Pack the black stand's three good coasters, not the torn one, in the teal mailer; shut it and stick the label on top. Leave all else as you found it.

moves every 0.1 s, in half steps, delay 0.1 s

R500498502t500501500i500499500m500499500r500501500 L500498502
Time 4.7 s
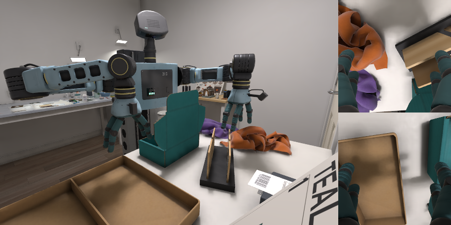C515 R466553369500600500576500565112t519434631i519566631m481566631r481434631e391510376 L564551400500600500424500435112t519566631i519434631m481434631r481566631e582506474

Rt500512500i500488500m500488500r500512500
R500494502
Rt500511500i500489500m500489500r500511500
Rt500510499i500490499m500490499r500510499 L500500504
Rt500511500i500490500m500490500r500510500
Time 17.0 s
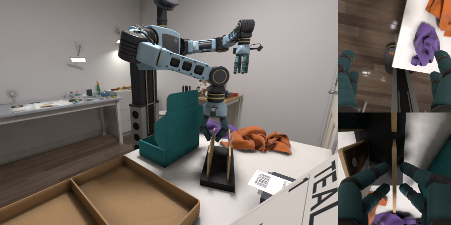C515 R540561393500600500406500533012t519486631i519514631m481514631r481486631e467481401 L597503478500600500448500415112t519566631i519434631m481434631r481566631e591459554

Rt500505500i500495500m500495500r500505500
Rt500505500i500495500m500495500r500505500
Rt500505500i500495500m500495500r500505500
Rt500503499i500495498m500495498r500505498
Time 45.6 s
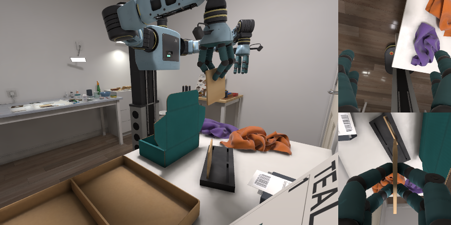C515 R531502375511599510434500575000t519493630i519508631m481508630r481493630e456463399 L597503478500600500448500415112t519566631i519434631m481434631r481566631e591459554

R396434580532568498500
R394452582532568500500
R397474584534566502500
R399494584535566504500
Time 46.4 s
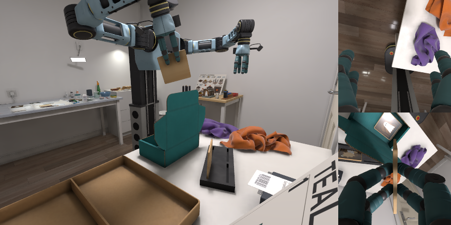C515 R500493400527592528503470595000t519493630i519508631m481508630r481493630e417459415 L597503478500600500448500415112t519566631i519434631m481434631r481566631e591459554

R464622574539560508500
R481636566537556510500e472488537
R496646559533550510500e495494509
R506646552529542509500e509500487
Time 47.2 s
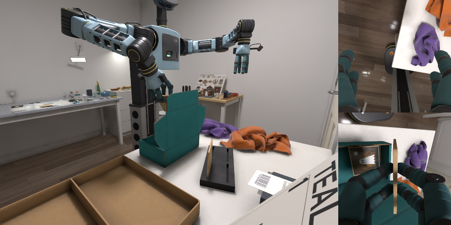C515 R495532419538582542552443564000t519493630i519508631m481508630r481493630e409457424 L597503478500600500448500415112t519566631i519434631m481434631r481566631e591459554

hold
R498502504500502500500
hold
hold
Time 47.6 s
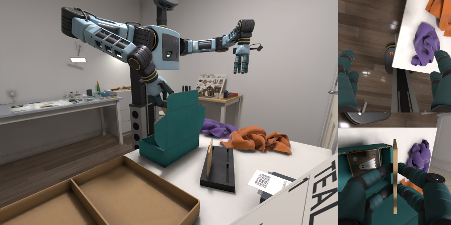C515 R495536420539582542555442560000t519493630i519508631m481508630r481493630e410457423 L597503478500600500448500415112t519566631i519434631m481434631r481566631e591459554

hold
R500498502
R500500502
hold
R500500502
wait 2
R510508497
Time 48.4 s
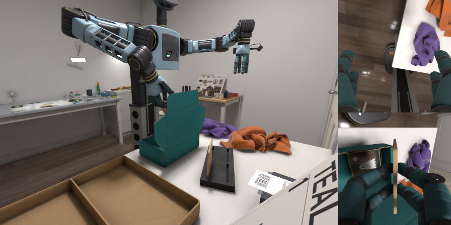C515 R495536420539582542555442560000t519493630i519508631m481508630r481493630e410457422 L597503478500600500448500415112t519566631i519434631m481434631r481566631e591459554

R523520489
R540538480
R551556472
R544578477
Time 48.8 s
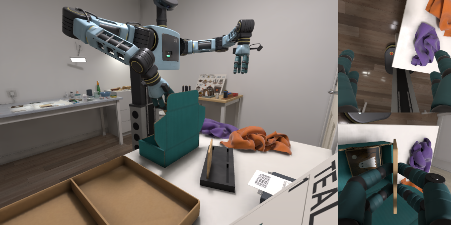C515 R499539419539582543555442560000t519493630i519508631m481508630r481493630e413458419 L597503479500600500448500415112t519566631i519434631m481434631r481566631e591459554

R529594485
R513596494
R502586500
R498564502
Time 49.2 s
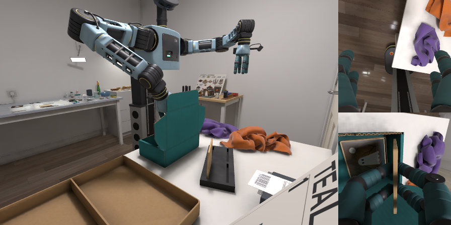C515 R505553415539581543555442560000t519493630i519508631m481508630r481493630e424463410 L597504478500600500448500415112t519566631i519434631m481434631r481566631e591459554

R498542502t500508497i500485493m500487494r500513494
R498522504t500503499i500495498m500495498r500504498
Rt500499500i500501500m500501500r500499500
R500500504t500498500i500503500m500502500r500498500
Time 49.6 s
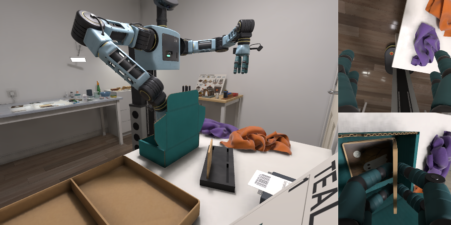C515 R505562415539582543555442560000t519492631i519509631m481508631r481492630e428466408 L597503478500600500448500415112t519566631i519434631m481434631r481566631e591459554

R502498504t500500499i500500499m500500499r500500499
R503496506t500498500i500501500m500502500r500499500
Rt500494500i500505500m500505500r500495500
R496504498t500492500i500507500m500508500r500492500
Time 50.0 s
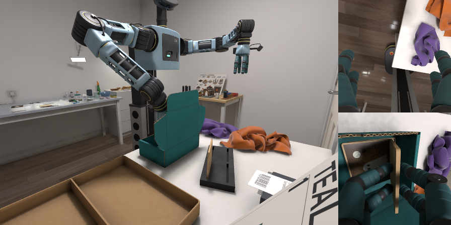C515 R505562415539582542555442560004t519491631i519511631m481510630r481490630e428466407 L597503478500600500448500415112t519566631i519434631m481434631r481566631e591459554

R489514491t500494500i500505500m500505500r500494500
R482526484
R477534478
R475538477
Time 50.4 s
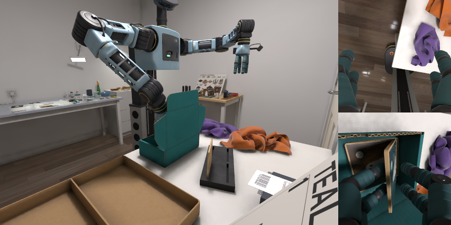C515 R504564414539582542555442560017t519483631i519516631m481516631r481484631e429466407 L597503478500600500448500415112t519566631i519434631m481434631r481566631e591459554

R473540475
R471538473
R471534471
R473522473
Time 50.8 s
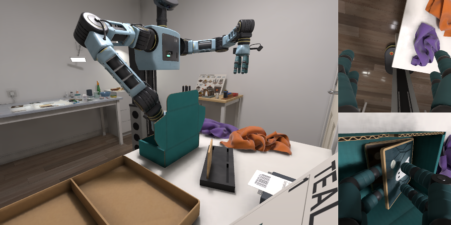C515 R500571410539582543555442560017t519483631i519517631m481516631r481483631e431468406 L597503478500600500448500415112t519566631i519434631m481434631r481566631e591459554

R476512479
R485504488
R491500495
hold
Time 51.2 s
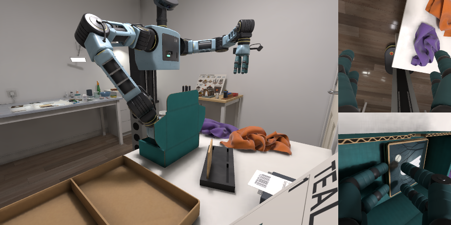C515 R496574406539582542555442560017t519483631i519517631m481516631r481483631e432469406 L597503478500600500448500415112t519566631i519434631m481434631r481566631e591459554

hold
hold
R500484502 Lt500488500i500512500m500512500r500488500
R498464502
R496434504 Lt500489500i500511500m500511500r500489500
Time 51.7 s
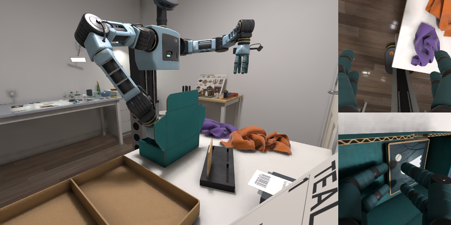C515 R495573405539582542555442560017t519483631i519517631m481516631r481483631e432469406 L597503478500600500448500415112t519564631i519436631m481436631r481564631e591459554

R493412509t500497500i500503500m500503500r500497500 Lt500489499i500510499m500510499r500490499
R480398520e432464544 Lt500489500i500511500m500511500r500489500e500500500
R469398532t500496500i500504500m500504500r500496500e426462554 Lt500489500i500511500m500511500r500489500
R466414536e433468554 Lt500488500i500512500m500512500r500488500
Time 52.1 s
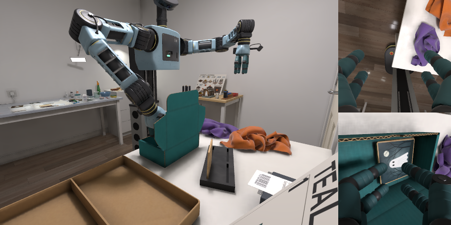C515 R494561406539582542555443561021t519481631i519518631m481518631r481482631e424463410 L597503478500600500448500415082t519548631i519450631m481450631r481550631e591459554

R469436532e452478543 Lt500488500i500511500m500511500r500489500
R480462522 Lt500488500i500511500m500511500r500489500
Lt500488500i500512500m500512500r500488500
R497492506 Lt500489500i500512500m500512500r500488500
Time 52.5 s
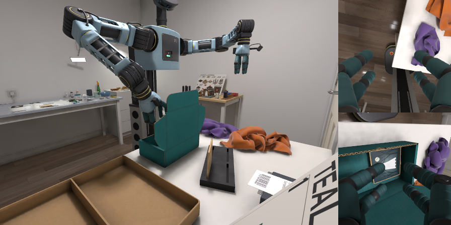C515 R489549411539582541555443561026t519479631i519521631m481521631r481479631e414458418 L597503479500600500448500415055t519534631i519463631m481463631r481537631e591459554

Lt500495500i500511500m500511500r500489500
Lt500496500i500505500m500505500r500495500
Li500502499m500502499r500498499
Lt500493499i500507498m500507498r500493498
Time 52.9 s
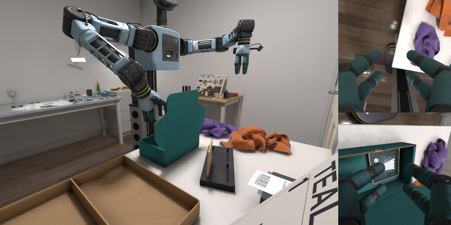C515 R489549411539582542555443560026t519479631i519521631m481521631r481479631e414458419 L597503478500600500448500415034t519525631i519475631m481474631r481526631e591459554

Lt500499500i500501500m500501500r500499500
L499498506i500501500m500501500r500498500
Li500499501m500499501r500501501
hold
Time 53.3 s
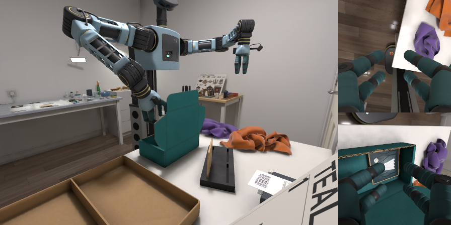C515 R489549411539582542555442560026t519479631i519521631m481521631r481479631e414458419 L597503478500600500448500415028t519522631i519477631m481477631r481523631e591459554

Lt500501500
hold
hold
B498498499
B494493498
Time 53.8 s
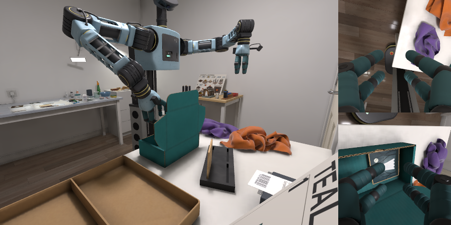C515 R489549411539582542555442560026t519479631i519521631m481521631r481479631e414458419 L597503479500600500448500415030t519523631i519477631m481477631r481523631e591459555

B488484495
R494500501500500500500 B481476493
B474469490
B469462488
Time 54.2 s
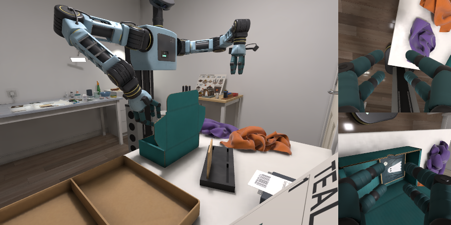C515 R478549408539582541556443560026t519479631i519521631m481521631r481479631e405458417 L587504474499600500446500416030t519523631i519477631m481477631r481523631e584459551

B465457487
B462453486
B459450484
B457448483
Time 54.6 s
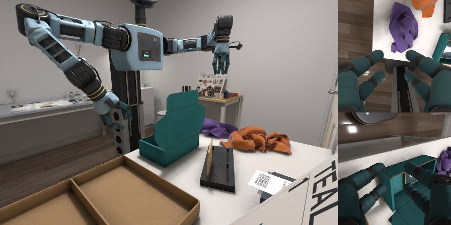C515 R449549400541582540559443557026t519479631i519521631m481521631r481479631e378458412 L561503461500600500443500418030t519523631i519477631m481477631r481523631e563459539

B457448484
B458449484
B460451485
B463454486
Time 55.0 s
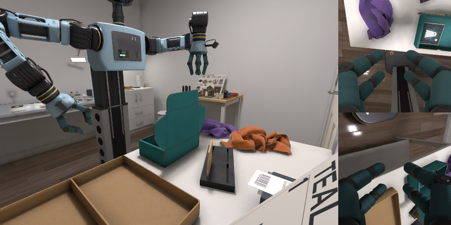C515 R415549392543582538561442554026t519479631i519521631m481521631r481479631e345458408 L529503448500600500439500421030t519523631i519477631m481477631r481523631e536459525

B467459487
B472466489
B478473492
B484480494
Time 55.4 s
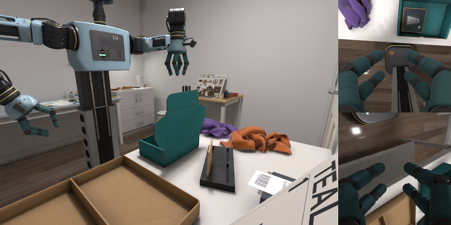C515 R390549387545582536563442552026t519479631i519521631m481521631r481479631e319458405 L506503439500600500436500423030t519523631i519477631m481477631r481523631e514459516

B490488496
hold
hold
hold
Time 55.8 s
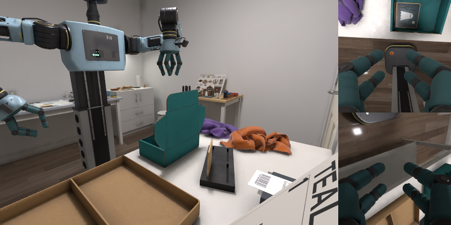C515 R383549386545582536564442551026t519479631i519521631m481521631r481479631e310458405 L500503437500600500435500424030t519523631i519477631m481477631r481523631e506459513

hold
hold
hold
hold
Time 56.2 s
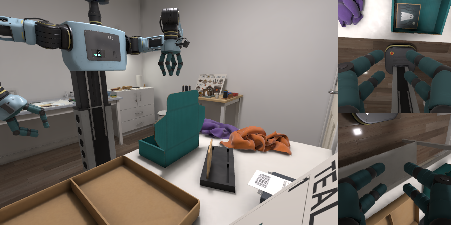C515 R384549386545582536564443551026t519479631i519521631m481521631r481479631e310458405 L500503437500600500435500424030t519523631i519477631m481477631r481523631e507459513

hold
L502500504
R500504502 L500504504
R498516502e502518498 L498516502e500518498
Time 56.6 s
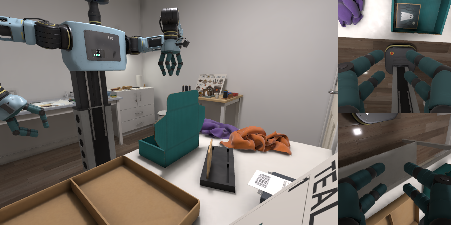C515 R384549386545582536564443551026t519479631i519521631m481521631r481479631e310458405 L501503437500600500435500424030t519523631i519477631m481477631r481523631e507459513

R498534502e502532496 L498534502e498534498
R498552502e504548496 L498552502e500550498
R500560502e504556496 L500560504e500556500
R500560504e502560498 L500562504e500560500
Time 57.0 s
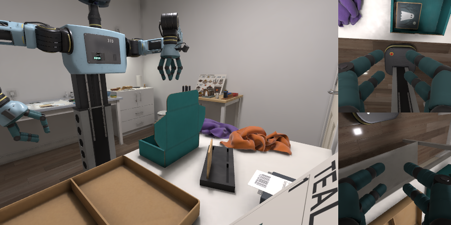C515 R384555386545582536564443551026t519479631i519521631m481521631r481479631e311462405 L500509437500600500435500424030t519523631i519477631m481477631r481523631e507463513

R500560504e502562498 L500562504e500562500
R500556504e500560500 L498558504e500560498
R500554502e500558498 L498554504e498558496
R498556502e502556498 L500554502e500556498
